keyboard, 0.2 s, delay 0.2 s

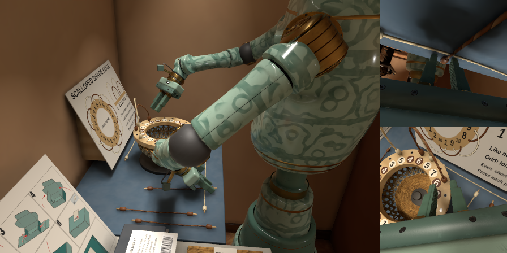R -123 472 1080, -55 70 -46, -64 0 77, 24. L 83 635 800, 68 71 15, -22 0 98, 24. Base. Camera 651, 1 46 89, 100 -3 0

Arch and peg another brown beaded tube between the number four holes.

L> r1 x24
